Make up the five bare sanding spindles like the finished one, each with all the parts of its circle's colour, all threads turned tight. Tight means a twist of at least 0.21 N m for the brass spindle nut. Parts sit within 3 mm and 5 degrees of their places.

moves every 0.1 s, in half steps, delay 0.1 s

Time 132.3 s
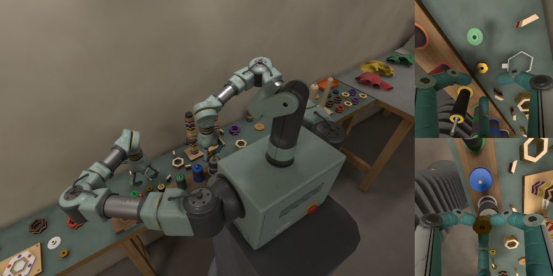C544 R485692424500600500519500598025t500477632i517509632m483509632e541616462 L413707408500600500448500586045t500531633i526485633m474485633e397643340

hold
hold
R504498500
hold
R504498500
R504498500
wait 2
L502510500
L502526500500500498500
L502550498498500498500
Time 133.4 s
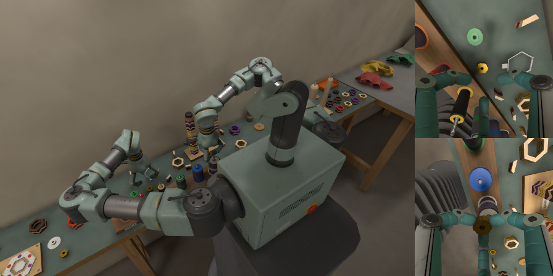C544 R485692424500600500519500598025t500477632i517509632m483509632e542616462 L413707408500600500448500586045t500531633i526485633m474485633e397643340

L502566498
L504578498
Rt500507496m506493496 L504578500
L504566500
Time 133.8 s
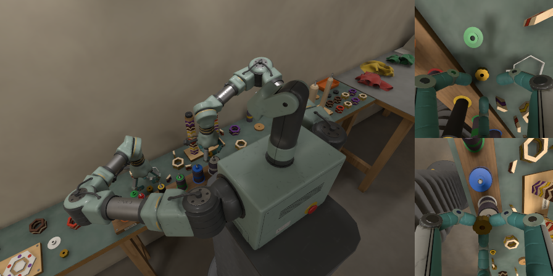C544 R485692424500600500519500598025t500477632i517509632m483509632e542616462 L412718408501600499448501586045t500531633i526485633m474485633e398648341

L502548500
L502526498
L502510498
hold
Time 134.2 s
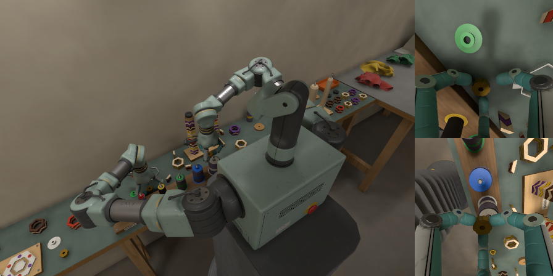C544 R485692424500600500519500598025t500478632i517509632m482509632e542616462 L413728408501600499448502586045t500531633i526485633m474485633e399654341

Lt500498500i496502500m504502500
Lt500497500
Lt500494500i496502500m504503500
Lt500494500i496503500m504503500
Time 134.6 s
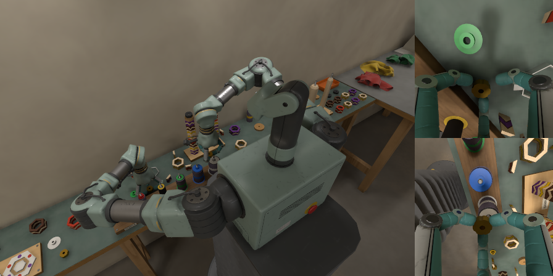C544 R485692424500600500519500598025t500478632i517509632m482508632e542616462 L412728408501600499448501586040t500529633i524486633m476486633e399654341

Li496503500m504503500
Lt500497500i496503500m504502500
Rm507495496 Lt500497500i499500500m500499500
Lt500497500i500499500m500499500
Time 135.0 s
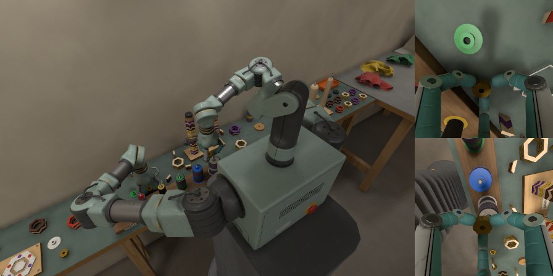C544 R485692424500600500519500598025t500478632i517509632m482508632e542616462 L412728408501600499448501586030t500523633i520489633m480489633e399654341

L504498500t500496500
Lt500496500
Lt500496500
Lt500496500
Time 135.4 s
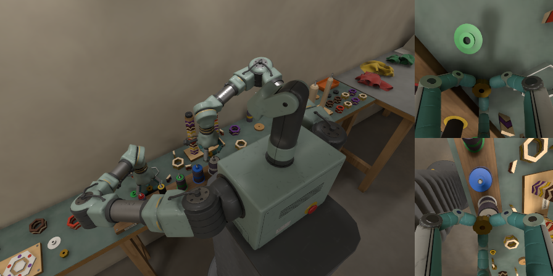C544 R485692424500600500519500598025t500478632i517509632m482508632e542616462 L413728408501600499448501586028t500518633i521488633m479488633e399654341

Lt500500499i497502499m503502499
Lt500499497i493504496m506504496
Lt500496496i490506494m510506494
hold
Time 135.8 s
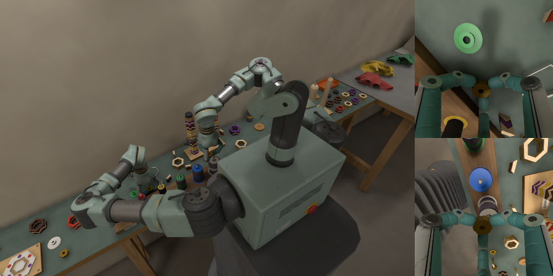C544 R485692424500600500519500598025t500478632i517509632m482508632e542616462 L413728408501600499448501586026t500517632i520489633m480489633e399654341

hold
Li492503496
hold
hold
R493496495500474500500 L502480500i491503496
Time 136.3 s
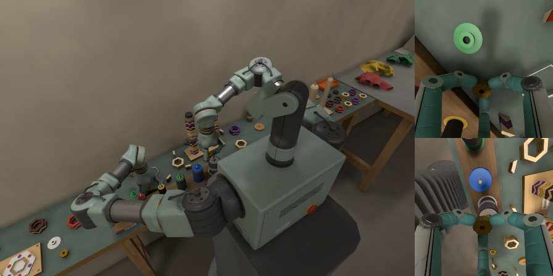C544 R485692424500600500519500598025t500478632i517509632m482508632e542616462 L413728408501600499448501586024t500517632i519490632m481490632e399654341

R481496490500448500500 L502462500
R472494485500426500500 L502436500
R468494483500418500500i495495496m508496496 L502414498
R466494483500414500500 L501392494500498500500
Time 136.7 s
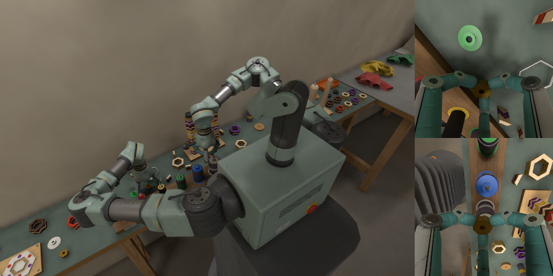C544 R482692423500600500490500600025t500478632i517509632m483508632e539614461 L413722408501600499448501586024t500517632i519490632m481490632e398652341

R466496483500412500500 L499378490500492500500
R468496483500412500500 L494372481500480500500
R468494483498412502500 L490376467500464500500
R468494483498412502500 L487398449498442500500
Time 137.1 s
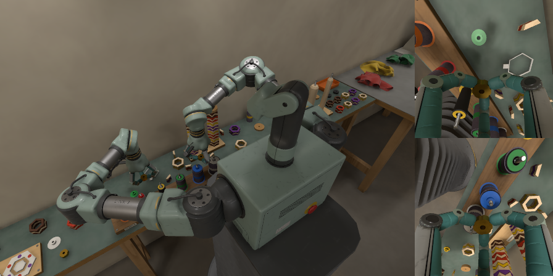C544 R475691420501600500443500582025t500478632i518508632m484509632e532612457 L412702406501600500443501582024t500517632i519490632m481490632e396642338

R470494483500418502500 L487426437498424500500
R479496488500442500500 L495456432498412500500
L503474433500408500500
L513488436500406500500
